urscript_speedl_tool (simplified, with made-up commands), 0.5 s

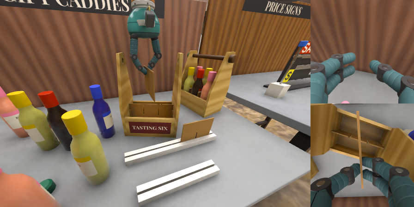R -31 63 352, 0 100 0, -95 0 -32, 0, tips 0 -9 145, 12 5 146, -12 5 146. L -448 -49 323, -42 41 81, 88 0 47, 22, tips 0 20 145, 12 -19 147, -12 -19 146. Base. Head -22 29. Camera 282, 0 48 88, 100 0 0

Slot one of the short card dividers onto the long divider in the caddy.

right: speedl(in_tool([-0.009, -0.001, 0.031, 0.01, 0.00, -0.10]), a=5)
right: rq_move(255)
right: set_thumb([0.000, 0.000, 0.000])
right: set_index([0.000, 0.000, 0.000])
right: set_middle([0.000, 0.000, 0.000])
left: speedl(in_tool([0.000, 0.000, 0.000, 0.00, 0.00, 0.00]), a=5)
left: rq_move(211)
left: set_thumb([0.000, 0.000, 0.000])
left: set_index([0.000, 0.000, 0.000])
left: set_middle([0.000, 0.000, 0.000])
set_base([0.000, 0.000, 0.000])
set_head([0.00, 0.00])
